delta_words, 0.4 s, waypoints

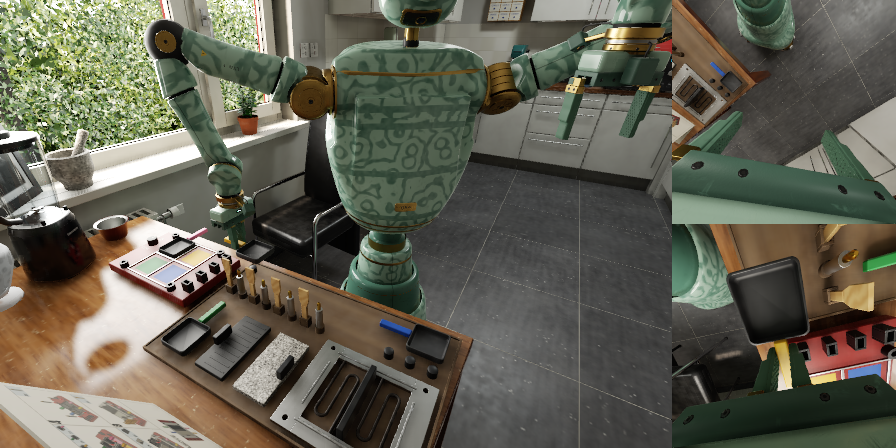R -274 500 781, 1 100 0, -52 0 -86, 15. L 444 142 572, 0 100 0, 99 0 11, 110. Base. Camera 595, 0 49 87, 100 0 0

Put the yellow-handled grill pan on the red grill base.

R left 55 up 4 away 38 cw 36 close 15 L right 0 B500500500
